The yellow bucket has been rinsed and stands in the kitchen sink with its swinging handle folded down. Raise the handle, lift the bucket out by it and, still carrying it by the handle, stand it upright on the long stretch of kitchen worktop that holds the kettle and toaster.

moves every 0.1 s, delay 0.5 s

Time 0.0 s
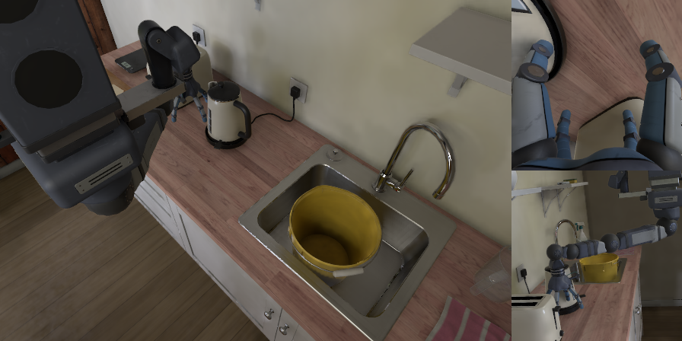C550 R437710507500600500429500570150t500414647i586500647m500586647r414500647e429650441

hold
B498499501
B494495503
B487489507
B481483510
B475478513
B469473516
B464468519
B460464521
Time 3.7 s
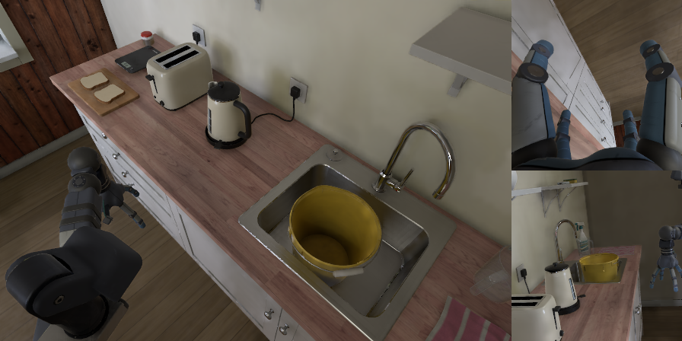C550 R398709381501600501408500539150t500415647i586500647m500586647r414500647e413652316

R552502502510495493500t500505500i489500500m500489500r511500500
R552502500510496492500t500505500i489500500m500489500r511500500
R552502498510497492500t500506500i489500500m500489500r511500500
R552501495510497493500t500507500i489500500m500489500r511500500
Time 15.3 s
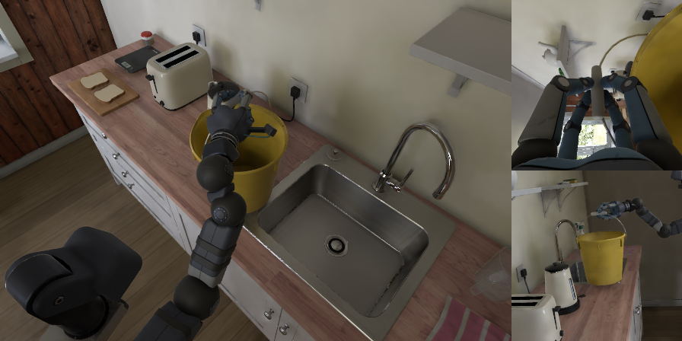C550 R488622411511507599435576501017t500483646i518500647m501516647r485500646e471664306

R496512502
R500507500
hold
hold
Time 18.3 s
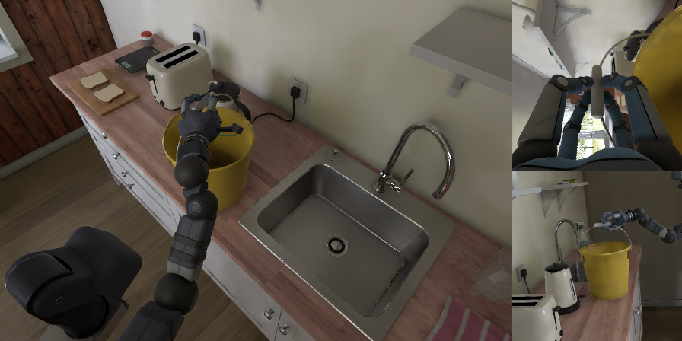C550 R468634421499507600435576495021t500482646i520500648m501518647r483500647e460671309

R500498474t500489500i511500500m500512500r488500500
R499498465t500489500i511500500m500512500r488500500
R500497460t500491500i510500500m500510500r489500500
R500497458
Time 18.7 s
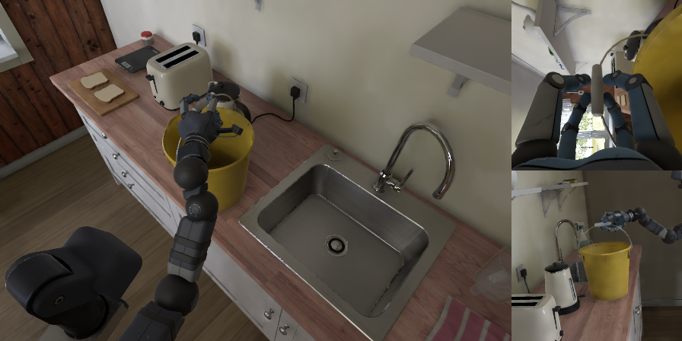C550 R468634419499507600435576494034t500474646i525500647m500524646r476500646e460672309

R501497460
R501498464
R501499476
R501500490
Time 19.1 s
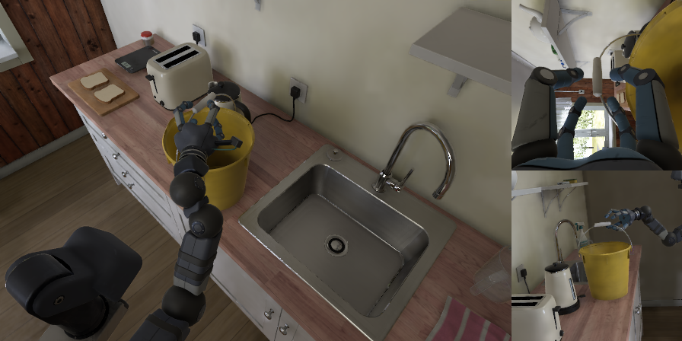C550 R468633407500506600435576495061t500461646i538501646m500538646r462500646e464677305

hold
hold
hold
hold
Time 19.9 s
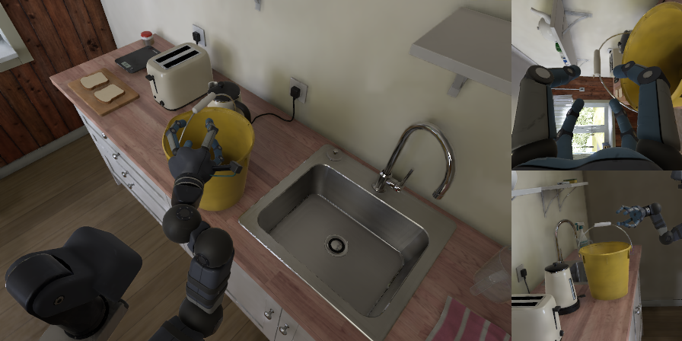C550 R468631389499507600435576495070t500457646i543500647m500543646r457500646e474676300

hold
hold
hold
hold
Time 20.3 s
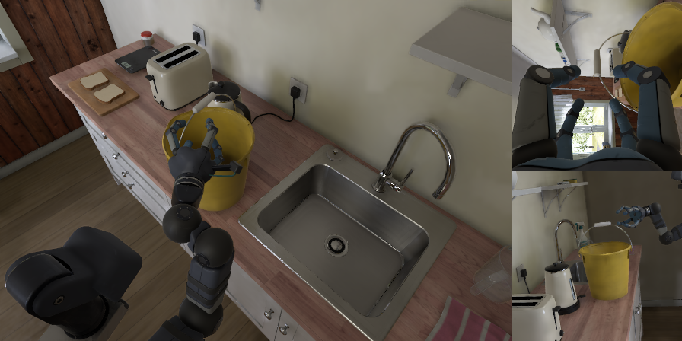C550 R468631389499507600435576494070t500457646i543500647m500543646r457500646e474676300

hold
hold
hold
hold
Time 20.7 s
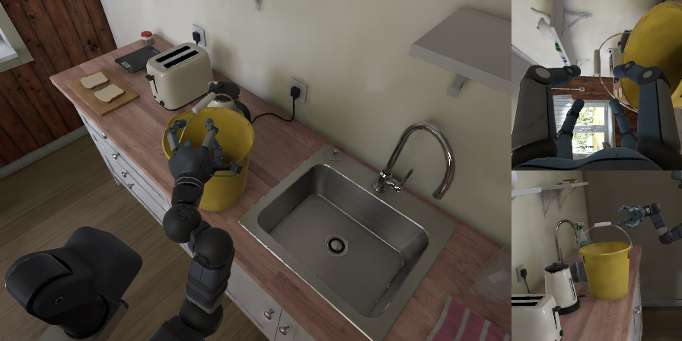C550 R468631389499507600435576494070t500457646i543500647m500543646r457500646e474676300

done
